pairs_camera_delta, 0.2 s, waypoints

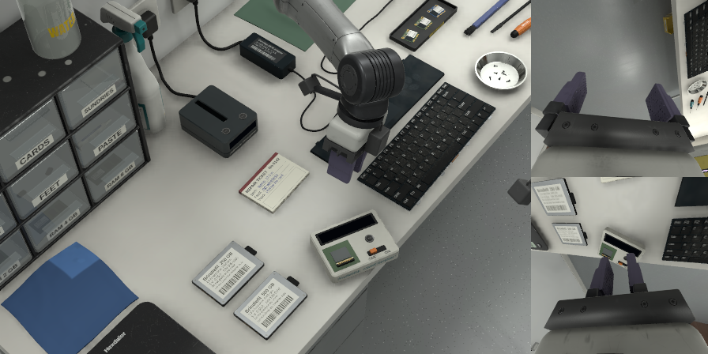R 124 -17 1371, -15 73 67, 55 -50 67, 24. L 399 41 1173, -4 55 83, -20 -82 54, 94. Camera 1238, -4 -60 -80

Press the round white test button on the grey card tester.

R: position x=+22 y=+43 z=+11 rotation rx=-1.7 ry=-7.1 rz=-4.0 grip=-24 | L: position x=+0 y=+0 z=+0
